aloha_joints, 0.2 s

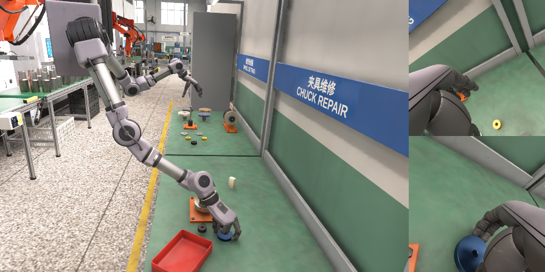R joints 14 15 40 -22 -28 61, 474 -499 14, 0 0 -100, 71 -70 0, 58, tips 14 11 124, 24 84 125, 5 84 125, -12 43 55, -28 39 51. L joints 26 26 93 25 -81 1, 592 425 351, 0 0 -100, -100 0 0, 96, tips 15 12 123, 26 -105 124, 5 -106 125, -16 -106 122, -40 -102 103. Torso joints 686. Base. Camera 124 -1228 685, 31 89 -34, 95 -31 4
[0.448, 0.446, 1.625, 0.440, -1.421, 0.024, 1.00, 0.015, 0.012, 0.123, 0.026, -0.105, 0.124, 0.005, -0.106, 0.125, -0.016, -0.106, 0.122, -0.040, -0.102, 0.103, 0.243, 0.270, 0.697, -0.376, -0.495, 1.068, 0.60, 0.014, 0.011, 0.124, 0.024, 0.084, 0.125, 0.005, 0.084, 0.125, -0.012, 0.043, 0.055, -0.028, 0.039, 0.051, 0.686, 0.000, 0.000, 0.000]

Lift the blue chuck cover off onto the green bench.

[0.448, 0.446, 1.625, 0.440, -1.422, 0.024, 1.00, 0.015, 0.012, 0.123, 0.026, -0.105, 0.124, 0.005, -0.106, 0.125, -0.016, -0.106, 0.122, -0.040, -0.102, 0.103, 0.196, 0.278, 0.830, -0.316, -0.579, 1.016, 0.64, 0.015, 0.010, 0.124, 0.024, 0.083, 0.125, 0.005, 0.085, 0.125, -0.012, 0.040, 0.065, -0.027, 0.037, 0.059, 0.686, 0.000, 0.000, 0.000]
